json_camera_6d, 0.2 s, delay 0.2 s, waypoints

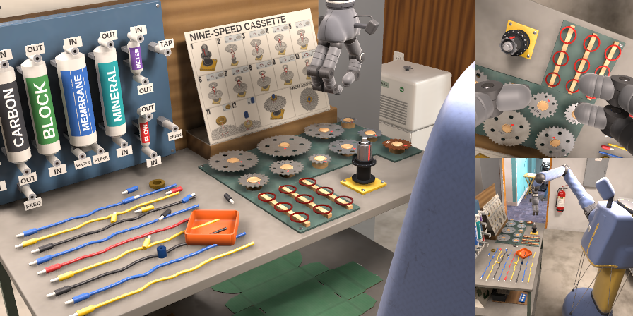R 222 -152 1369, 6 91 40, -65 34 -68, 41, tips 0 -32 158, 15 31 160, -15 31 160. Camera 1521, -5 -91 -41
{"arm": {"position": [0.222, -0.152, 1.369], "rotation": [0.756, 0.225, -0.615, -0.652, 0.339, -0.678], "gripper": 0.041, "thumb": [0.000, -0.032, 0.158], "index": [0.015, 0.031, 0.160], "middle": [-0.015, 0.031, 0.160]}}

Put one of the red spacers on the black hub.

{"arm": {"position": [0.215, -0.132, 1.377], "rotation": [0.756, 0.223, -0.615, -0.652, 0.339, -0.678], "gripper": 0.041, "thumb": [0.000, -0.033, 0.159], "index": [0.015, 0.032, 0.160], "middle": [-0.015, 0.032, 0.160]}}
